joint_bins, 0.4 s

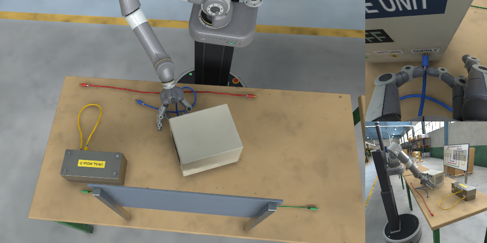R joints 86 70 44 136 0 -18 12, 472 -98 912, 58 33 -74, 40 -91 -9, 2, tips 0 -15 159, 30 95 176, 0 10 161, -30 100 175. Torso joints 918. Base. Camera 1115 97 2408, -39 -11 -91, -19 98 -3

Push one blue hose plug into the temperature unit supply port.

131 128 127 129 126 129 127 0 128 128 128 128 128 128 128 128 128 128 128 128 128 128 128 128
